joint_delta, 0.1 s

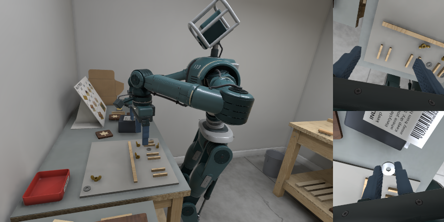R joints 69 12 -76 90 -110 99 119, 441 3 116, 0 0 -100, -71 -70 0, 22. L joints 66 84 -60 119 -89 97 55, 355 384 197, -2 0 -100, 36 -93 -1, 92. Torso joints 471. Base. Camera 289 981 498, -3 -95 -32, -100 1 7

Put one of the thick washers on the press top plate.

R501587523523514504495490 L500499500499500501500500 B500500500
